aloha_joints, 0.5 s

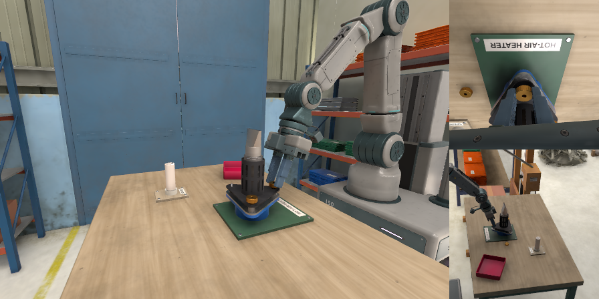R joints 1 4 1 131 2 26 -4, 474 6 83, 34 2 -94, -5 100 0, 22. Torso joints 404. Camera 797 420 270, -39 -90 -20, -92 40 0
[0.011, 0.064, 0.018, 2.283, 0.031, 0.447, -0.074, 0.20, 0.404]

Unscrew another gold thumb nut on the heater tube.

[0.096, 0.074, 0.048, 2.270, 0.248, 0.481, -0.557, 0.33, 0.404]
